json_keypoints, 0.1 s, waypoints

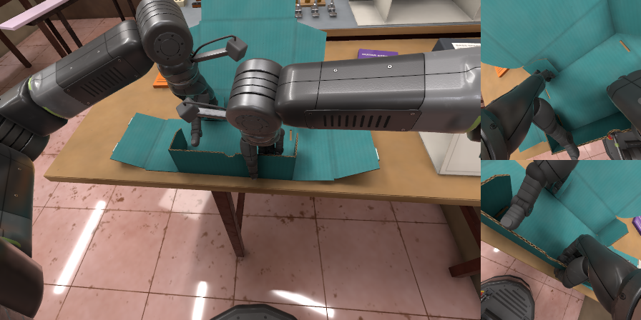R 438 131 798, -30 -7 -95, 92 22 -31, 0, tips 14 32 122, 20 46 124, 3 47 124, -13 45 121, -27 49 110. L 478 255 832, -42 -12 -90, -86 -25 44, 96, tips 15 36 106, 22 -130 107, 4 -130 108, -12 -131 104, -31 -125 83. Base. Head 21 41. Camera 187 32 1202, 53 27 -80, 35 -93 -8
{"right": {"points": [474.7, 139.6, 911.5, 428.9, 128.8, 800.7, 447.4, 133.2, 794.4], "thumb": [14.1, 32.2, 121.8], "index": [20.4, 45.6, 123.9], "middle": [2.6, 46.7, 123.5], "ring": [-12.5, 45.4, 120.7], "little": [-27.3, 48.9, 109.5]}, "left": {"points": [529.0, 269.3, 939.8, 428.4, 240.4, 857.4, 528.4, 270.0, 806.6], "thumb": [15.1, 36.4, 106.1], "index": [22.4, -129.7, 107.4], "middle": [4.0, -130.4, 107.9], "ring": [-12.3, -131.0, 104.5], "little": [-30.8, -125.0, 83.4]}, "base": [0.0, 0.0, 0.000], "head": [0.368, 0.716]}

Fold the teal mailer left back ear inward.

{"right": {"points": [475.8, 140.1, 908.3, 427.8, 127.7, 798.6, 446.1, 132.1, 791.9], "thumb": [17.2, 54.2, 113.8], "index": [18.2, 22.8, 109.9], "middle": [5.5, 37.5, 117.8], "ring": [-10.9, 41.6, 119.2], "little": [-27.2, 48.8, 109.5]}, "left": {"points": [529.6, 268.7, 939.5, 429.1, 239.1, 857.0, 529.0, 269.2, 806.2], "thumb": [15.0, 36.6, 105.9], "index": [21.5, -129.4, 107.4], "ring": [-12.2, -130.4, 104.1], "little": [-30.7, -125.1, 83.4]}, "base": [-0.5, -0.7, 0.000], "head": [0.365, 0.717]}
